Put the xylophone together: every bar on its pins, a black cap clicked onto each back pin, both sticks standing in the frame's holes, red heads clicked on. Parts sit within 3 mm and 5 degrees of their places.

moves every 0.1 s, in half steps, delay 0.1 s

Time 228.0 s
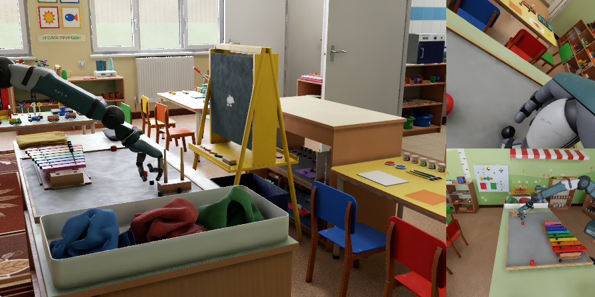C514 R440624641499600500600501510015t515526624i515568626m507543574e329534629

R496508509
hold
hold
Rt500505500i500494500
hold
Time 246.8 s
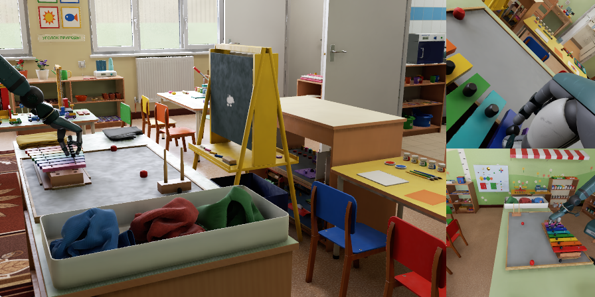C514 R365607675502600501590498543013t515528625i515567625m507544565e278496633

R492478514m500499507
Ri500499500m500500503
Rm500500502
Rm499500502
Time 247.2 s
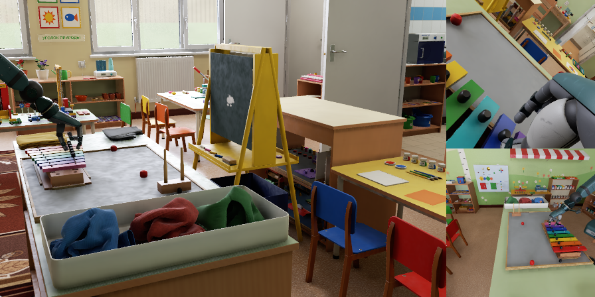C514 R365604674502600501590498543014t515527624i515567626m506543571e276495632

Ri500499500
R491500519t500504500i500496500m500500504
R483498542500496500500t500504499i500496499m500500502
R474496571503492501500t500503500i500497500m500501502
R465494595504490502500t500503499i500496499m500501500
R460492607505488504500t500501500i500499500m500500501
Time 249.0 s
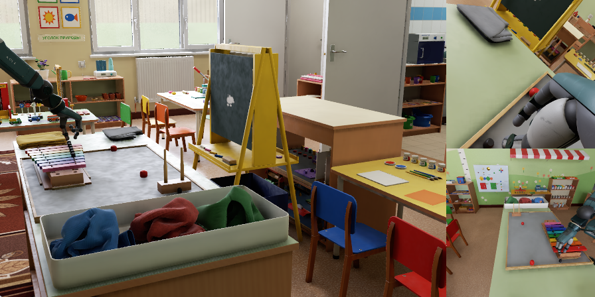C514 R346612732491599510577501564007t515531625i515562626m507543574e285505656

R484530512
hold
hold
hold
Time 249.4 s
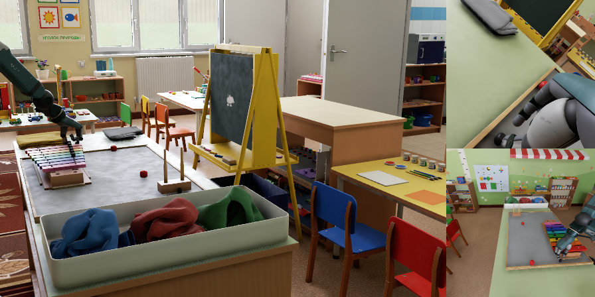C514 R346617733491599511577500564007t515531625i515563626m507543574e286506658

hold
hold
R484502509499500498500
R483502507
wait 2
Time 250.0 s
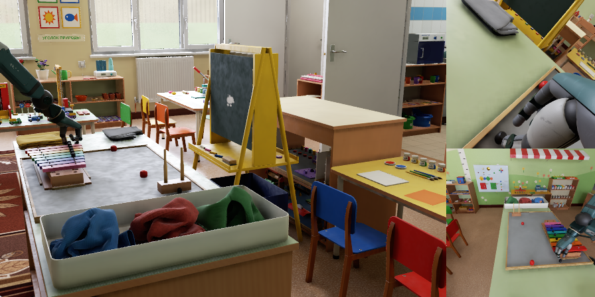C514 R346617732491599511577500564007t515531625i515563626m507543574e286506658

R485504511
R485518514
R482534517
R484538516
R485534514499500498500
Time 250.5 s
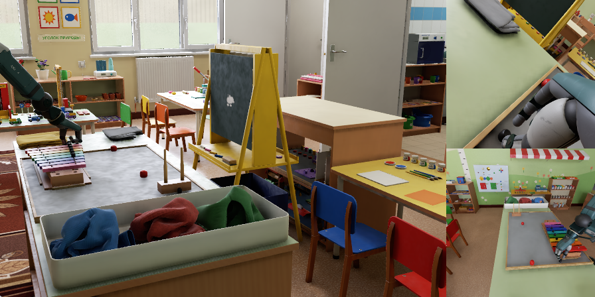C514 R345621733491599511577500564007t515531625i515563626m507543574e288508660

R485520511
hold
hold
R487502510
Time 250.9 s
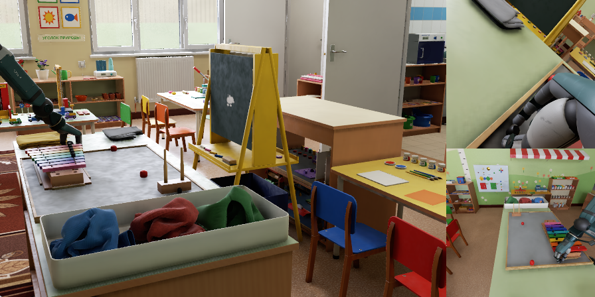C514 R345625733491599511577500564007t515531625i515563626m507543574e289509661

R487502510t500506500i501494500
hold
Rt500507500i501494500
Rt500504498i500496498
Rt500508497i501492497m500500498
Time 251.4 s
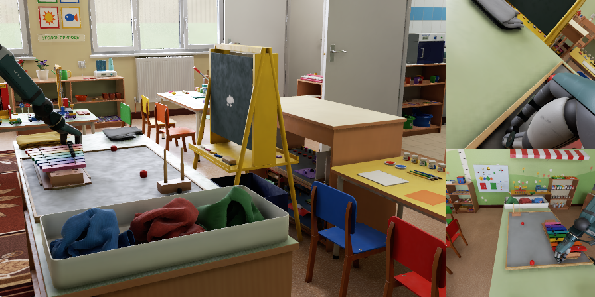C514 R345624733491599511577500564003t515533626i516560627m506543574e289509661

Rt501511496i502490496m500500497
Rm500500497
Rm500500497
Ri501490497m500500497
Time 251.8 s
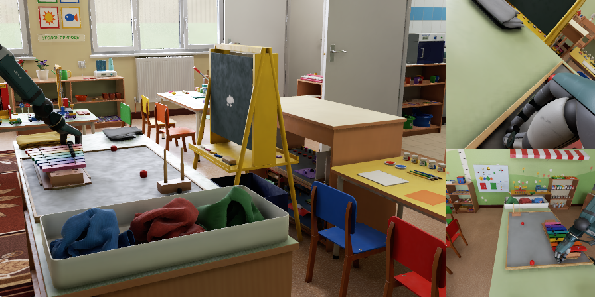C514 R345625733491599511577500564002t515534624i516559626m507544571e289509661

Rm500500497
hold
R487496510m500500497
R487472510
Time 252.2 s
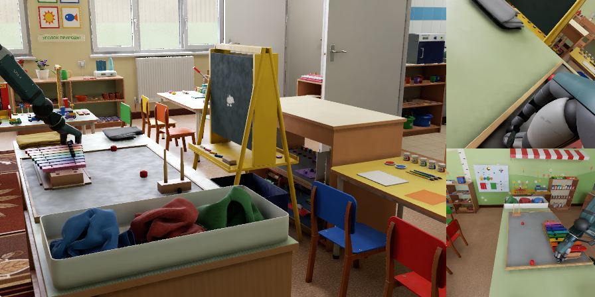C514 R345625733491599511577500564002t515534624i516559626m507544568e289509661

R487444510
R489416504499502498500m500500497
R493404492499504498500
R504418463499510498500
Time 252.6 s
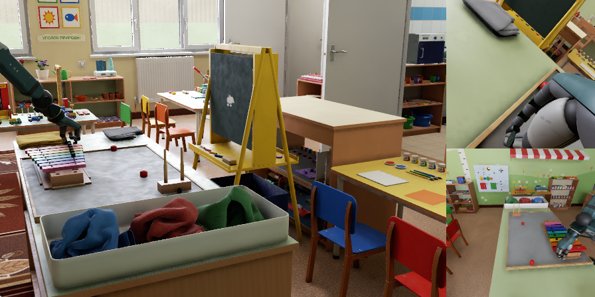C514 R345612732491599511577500564002t515534624i516559626m507544565e283503654

R513444432498516501500m500501498
R520474412498522501500
R524490407497524499500
R527500403497524499500
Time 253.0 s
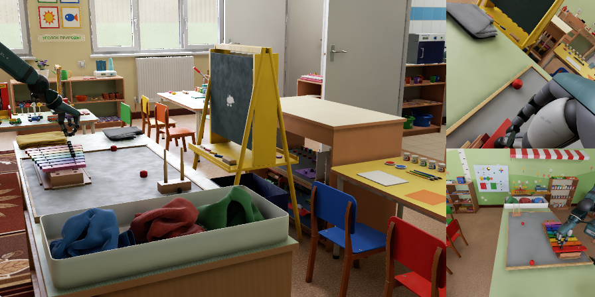C514 R350601716492599512584500555002t515534624i516559626m507545563e278498643

R529502402499524498500
R529504402499526498500
R529504402497526499500
R531504403497526499500
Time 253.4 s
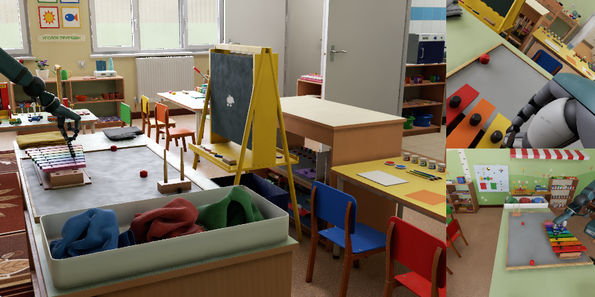C514 R358601695494599514592500540002t515534624i516559626m507545562e275496635

R532504400497528499500
R531504403497528499500
R530506408497526499500
R521518437497518499500
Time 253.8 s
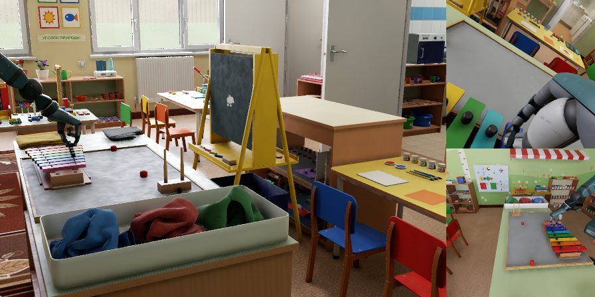C514 R365602673496599514598500522002t515534624i516559626m507545562e274495630

R510528466497512499500
R502524492
R498510504
hold
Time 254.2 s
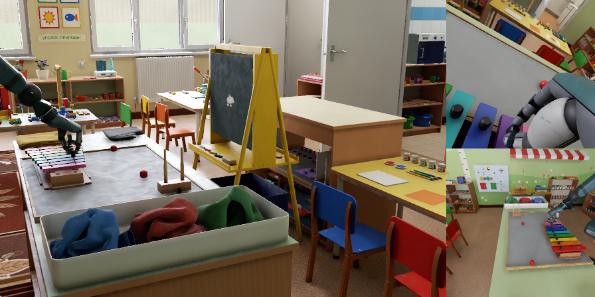C514 R368606665497599514599501515002t515534624i516559626m507545562e277495630

hold
hold
hold
R496502516
R498502517
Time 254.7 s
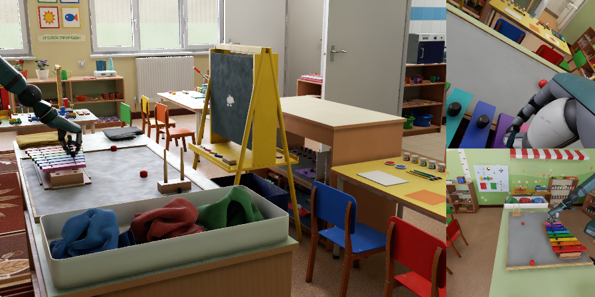C514 R368606665497599514599500515002t515534624i516559626m507545562e277496630

R498500517
R497500515
hold
hold
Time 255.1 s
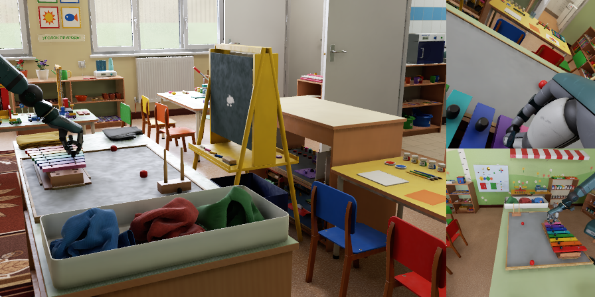C514 R369606665497599514599500515002t515534624i516559626m507545562e277496630

R492506514498498497500
R492510514499498494500
R493514516499498494500
R493516516t503510497
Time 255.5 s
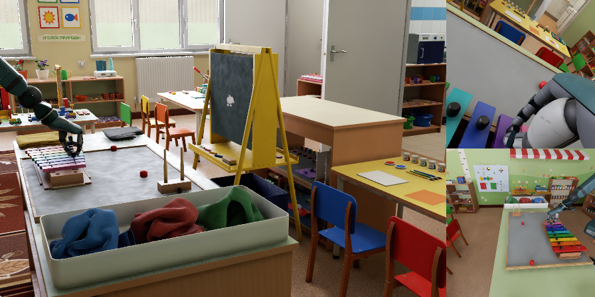C514 R369607665500599514599498517002t515534624i516559626m507545562e278496630

R493516516
R494514513
R494510513
hold
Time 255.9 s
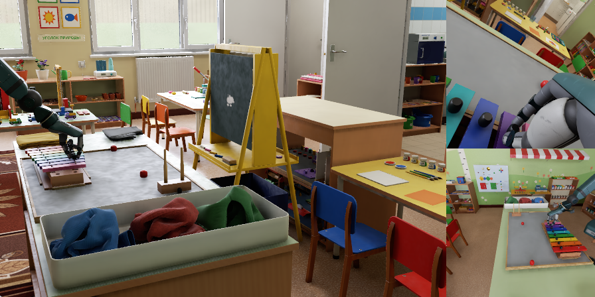C514 R369610665500599513599497517002t516535624i516559626m507545562e280496631

hold
R493500516t500509498
Rt500507498i501492497
R493502516t500502499i500497499
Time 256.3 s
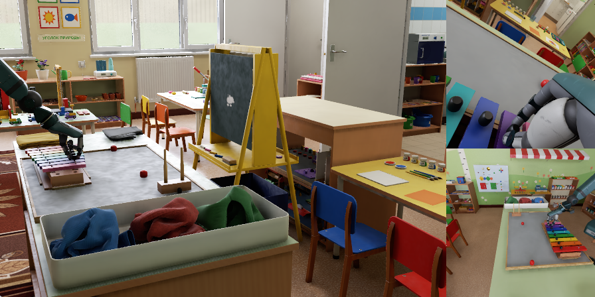C514 R369610665500599513599497517002t516535625i516559626m507545562e280496631

Rt501499500i500501500
Rt501497500i500503500
R492500514t501495500i500505500
R492486514t500493500i500507500m500499505
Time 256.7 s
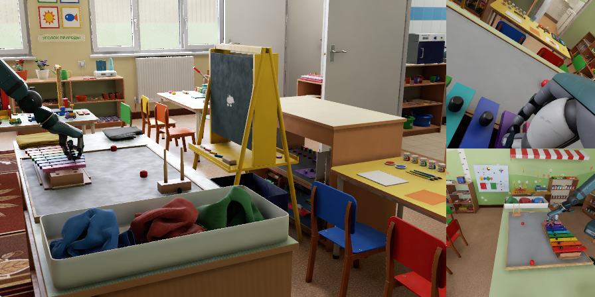C514 R369610665500599513599497517007t516531625i516563626m507545562e280496631

R495474515t499495500i499505500m500499504
R495470515i500502500m500499508
R493480516m500500505
R493488516
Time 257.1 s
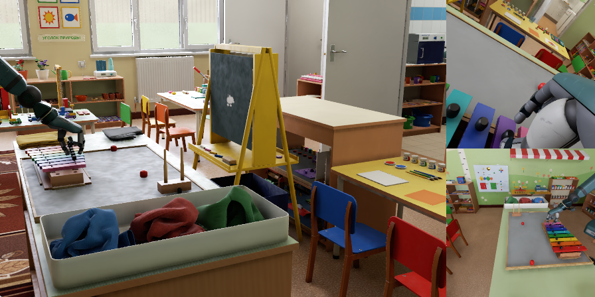C514 R369605665500599513598497517014t516527624i515568626m507543570e276495630

Rm499500502
Rm499500502
Rm500500502
R494500513m500500502
R494492513m500500502
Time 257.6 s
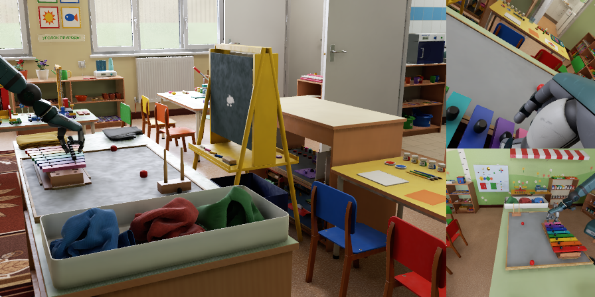C514 R369604665500599513599497517014t516526624i516568626m506543573e276495630

R495484515
R495486515
hold
hold
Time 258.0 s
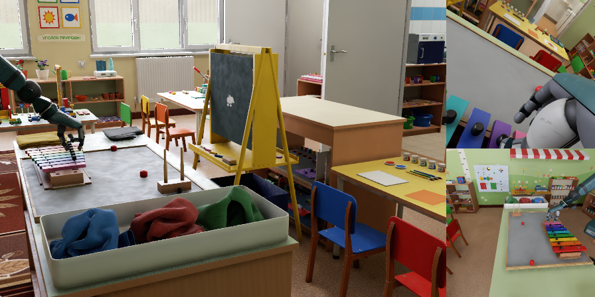C514 R369602665500599513599497517014t516526624i516568626m506543574e274495629

hold
B500500496
B500500485
B500500469
B500500452
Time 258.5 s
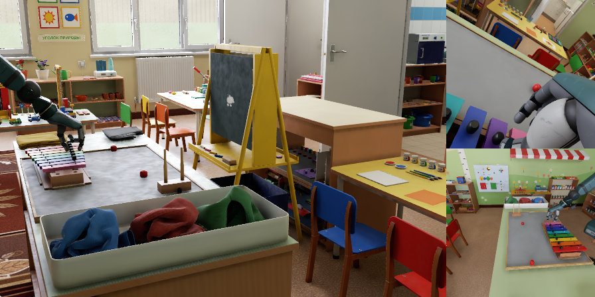C514 R370602660501599513599497513014t516526624i516568626m506543574e274495628

R494502513 B500500439
B500500430
B500500426
R495500512 B499500426
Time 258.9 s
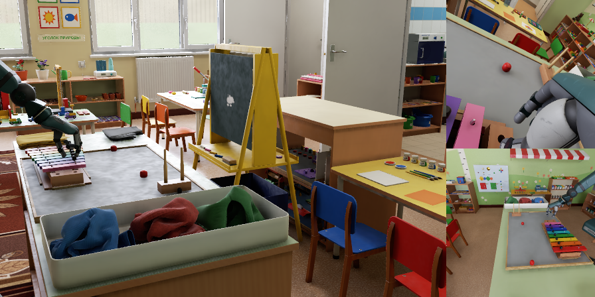C514 R375602637503599512600498494014t516526624i516568626m506543574e273495622

B498500430
B499500439
R487496498 B500500450
B501500465
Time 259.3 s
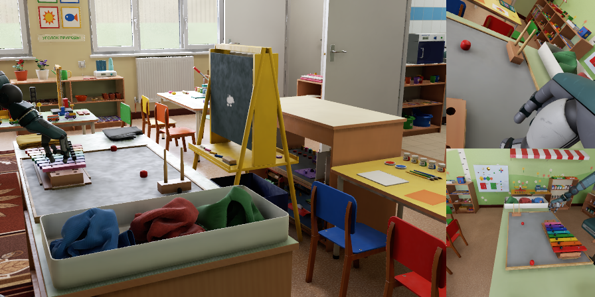C514 R369599616507599511597496477014t516526625i516567626m506543574e270495618

R526520501500500504500 B502500484
hold
R489496490
hold
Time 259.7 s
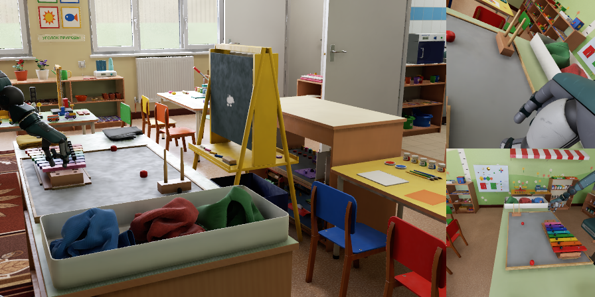C514 R372602614505599510596498473014t516526624i516567626m506543574e271495617

hold
hold
hold
hold
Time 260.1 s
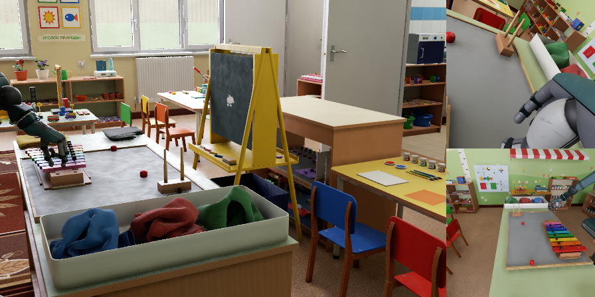C514 R372602614506599511596497474014t516526624i516567626m506543574e271495617

B501500500
B505500500
B512500500
B520500500
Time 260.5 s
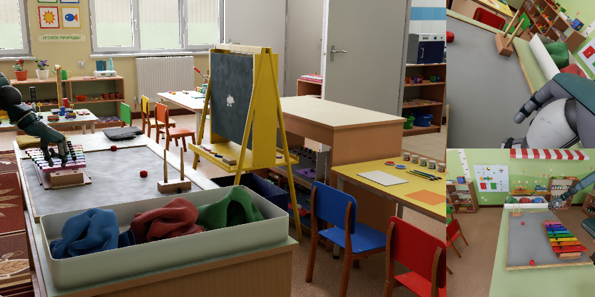C514 R373602612506599511596497473014t516526624i516567626m506543574e272495615

B528500501
B535500501
B542500501
B548500500
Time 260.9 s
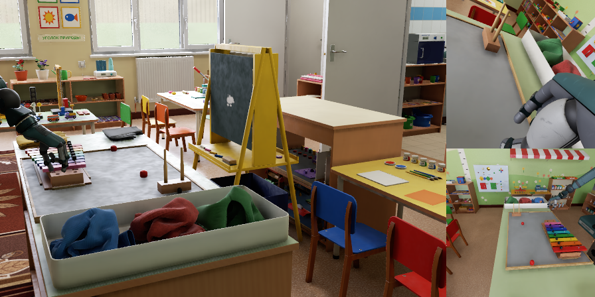C514 R378601597506599512597497474014t516526624i516567626m506543574e276495603

B554500499
B560500499
B565500499
B569500499
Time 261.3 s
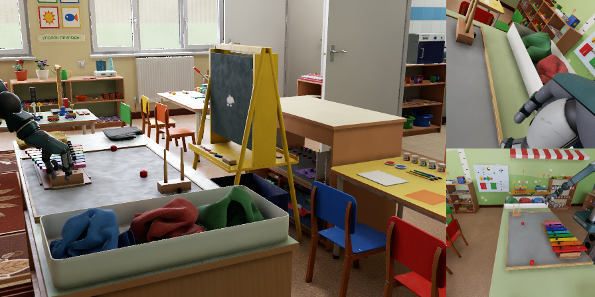C514 R388602575506599512597498474014t516526624i516567626m506543574e287495582

B571500499
B574500500
B576500500
B577500499
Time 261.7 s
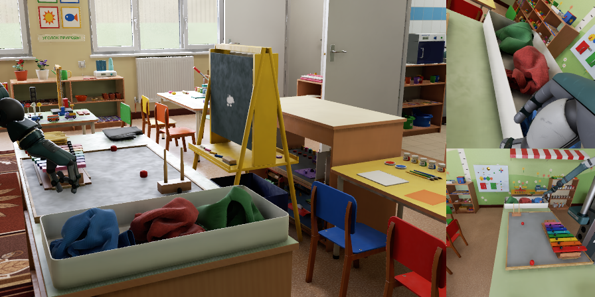C514 R401602547506599512597498474014t516526624i516567626m506543574e300495554

B577500499
B576500500
B575500500
B573500500
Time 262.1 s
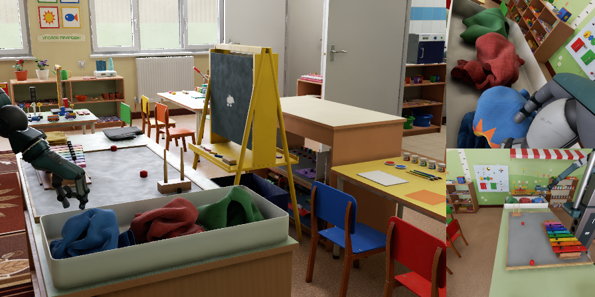C514 R415602519506599512597498474014t516526624i516567626m506543574e314495526

B570500500
B566500500
B563500499
B558500500
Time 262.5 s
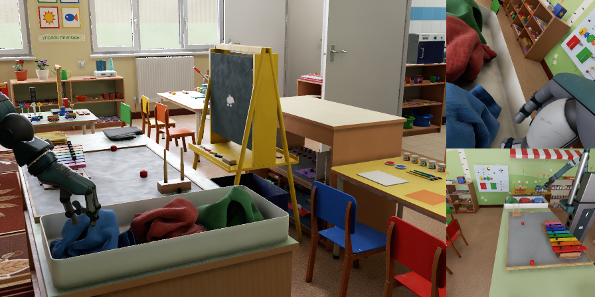C514 R427602496505599512596498474014t516526624i516567626m506543574e327495501

B551500500
B545500500
B539500500
B532500500
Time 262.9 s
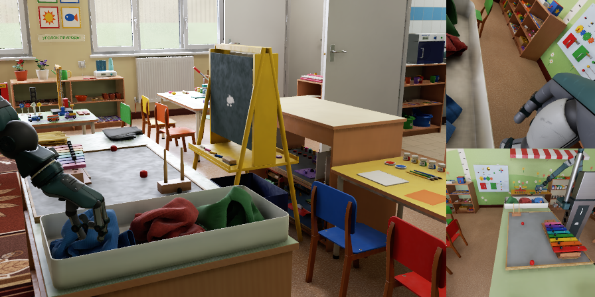C514 R435602479506599512596498474014t516526624i516567626m506543574e335495484

B524500500
B517500500
B509500500
B503500502
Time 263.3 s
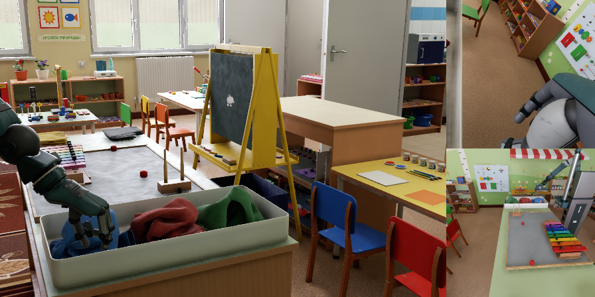C514 R438602472506599512596498474014t516526624i516567626m506543574e338495477

B500500509
B500500521
R500500500 B500500533
B500500544
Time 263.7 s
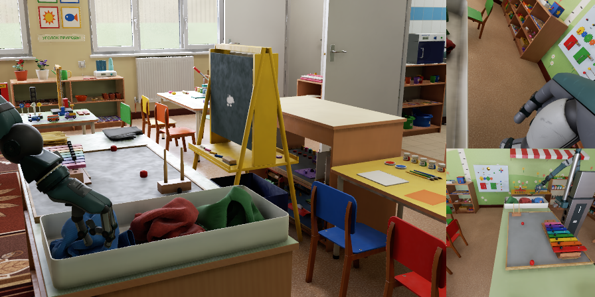C514 R439602478505599512598498479014t516526624i516567626m506543574e339495478

B500500553
R500500500 B500500562
R501500502 B500500569
R499500503 B500500575
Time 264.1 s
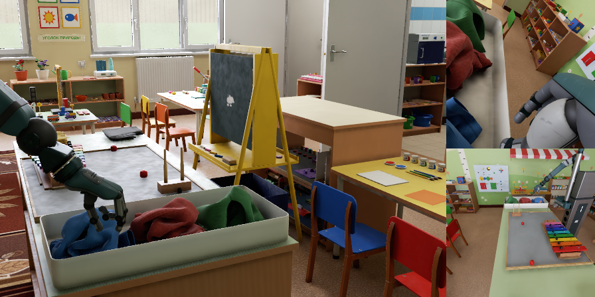C514 R440602500503599513600498495014t516526624i516567626m506543574e341495483

B500500580
R500500500500500500500 B500500583
B500500585
B500500584
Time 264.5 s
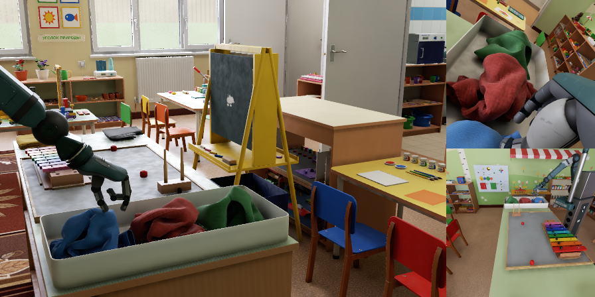C514 R434602530500599513598498519014t516526624i516567626m506543574e343495490

B500500583
B500500580
B500500575
B500500568
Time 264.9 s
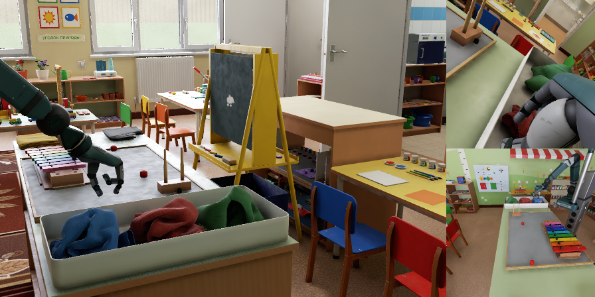C514 R423602557497599513591498540014t516526624i516567626m506543574e342495497

B500500561
B500500553
B500500543
R499500498 B500500531
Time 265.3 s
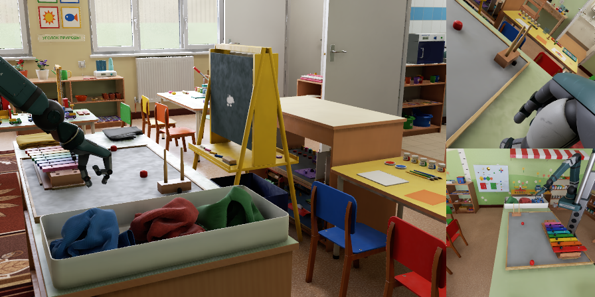C514 R412602573495599512584498554014t516526624i516567626m506543574e341495502

B500500520
B500500509
R502500499
hold
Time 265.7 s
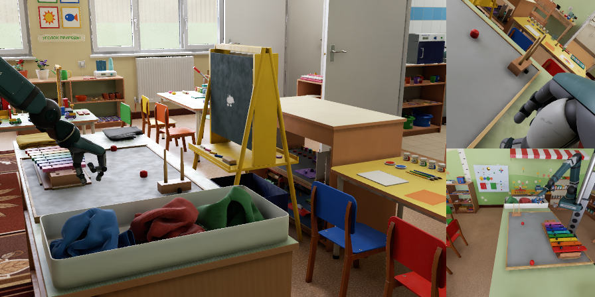C514 R409602576495599512582498557014t516526624i516567626m506543574e341495503

hold
hold
R526508520501504502500t500501500i500498500
R554514540504506502500
R578522559505510504500
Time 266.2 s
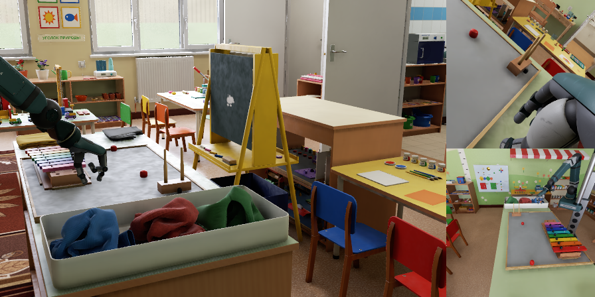C514 R412603579494599512583498556013t516527624i516567626m506543574e345497507

R585522562505510504500
R588524564506510503500
R592524567506510503500
R592524567506510503500
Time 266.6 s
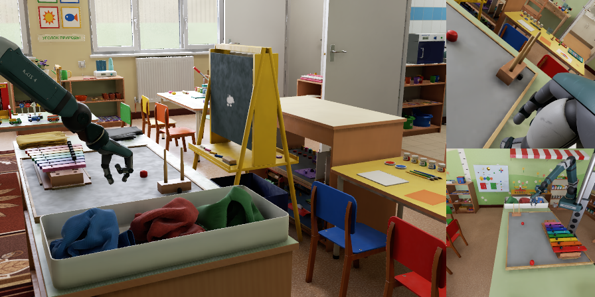C514 R429608592492598516587499550012t516527624i516566626m506543574e359506519

R592524567506510503500
R589524566506510503500
R592524567506510503500
R591524565508510502500
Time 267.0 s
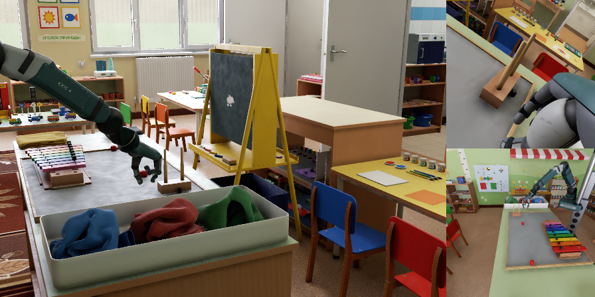C514 R447612606490598519590500543012t516527624i516566626m506543574e372519530

R587522562507510500500
R569518550505508501500
R549512536
R526506520
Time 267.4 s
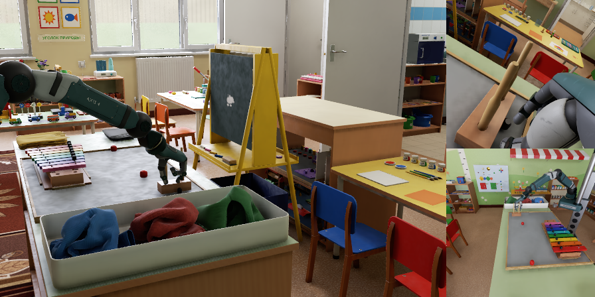C514 R463617617489597523593501538012t516527624i516566626m506543574e382535537

R509502507502502499500
hold
hold
hold
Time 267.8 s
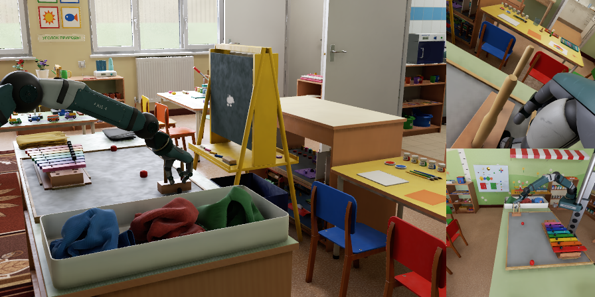C514 R465617619490597524593501537012t516527624i516566626m506543574e382536538

hold
R502498499
R505498497
R506498494
R506498494
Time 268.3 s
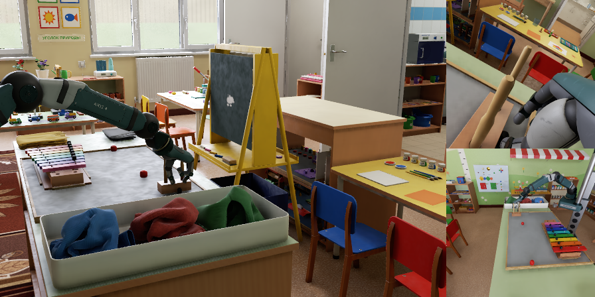C514 R465617619490597524593500537012t516527624i516566626m506543574e383537538

hold
hold
hold
R497516506
R495532512500498500500
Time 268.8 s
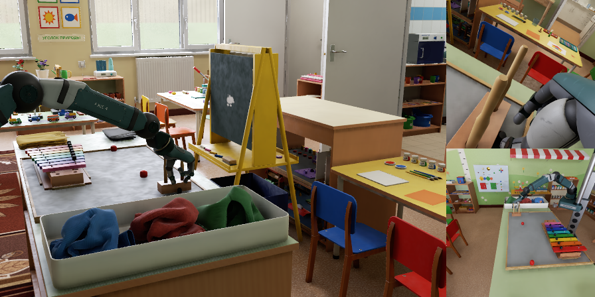C514 R466618619490597524593500537012t516527624i516566626m506543574e383537538

R497540511
R498532504
R497520499
hold
